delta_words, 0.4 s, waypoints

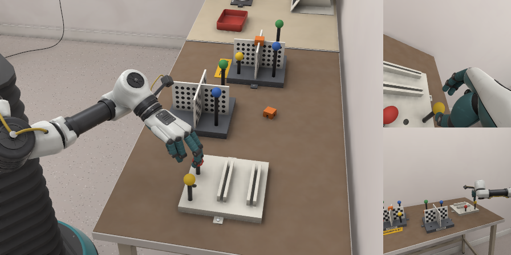R -29 764 884, 25 94 -21, 72 -33 -61, 42, tips 15 18 124, 23 75 125, 7 75 126, -10 40 66, -21 39 60. Base. Camera 901, -2 60 80, 100 3 0

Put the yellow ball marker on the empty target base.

R left 6 down 20 near 15 tipnear 1 cw 1 tipright 1 open 1t500500500i500500500m500500500r500500500l500500499 B500500500
